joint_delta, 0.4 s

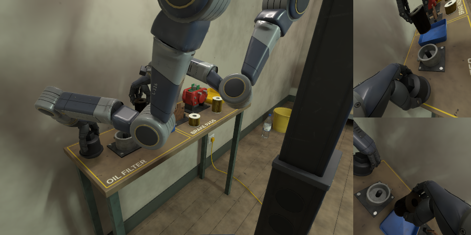R joints -75 37 65 87 -28 -65 -11, 507 36 169, 0 0 -100, 96 28 0, 50, tips 16 17 124, 22 81 125, 3 82 125, -12 74 122, -27 85 110. L joints 15 24 14 69 31 -84 -79, 509 278 82, 0 0 -100, -64 77 0, 64, tips 14 -10 124, 21 -88 126, 4 -89 125, -13 -82 122, -27 -84 109. Torso joints 763. Base. Camera -158 505 496, 62 -65 -44, -72 -69 0

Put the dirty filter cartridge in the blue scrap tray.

R525435548520572526463485t503537488i499475495m501485497r500500500l499503499 L501500500501500499500485t501467494i499518499m501511499r501504500 B500500500
